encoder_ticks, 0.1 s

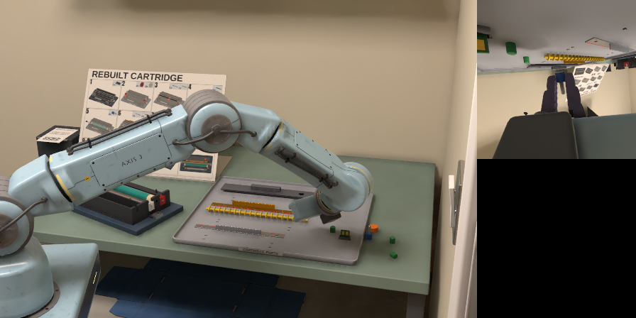R joints -13 65 0 63 28 86 26, 653 287 847, -28 72 -63, -92 -40 -5, 12. Torso joints 491. Base. Camera 447 -1078 1529, 3 93 -37, 100 -4 -2
1903,2791,2050,2760,2371,3026,2346,12,491,0,0,2048

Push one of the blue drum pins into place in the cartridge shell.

1827,2689,2000,2925,2420,2873,2344,7,491,0,0,2048
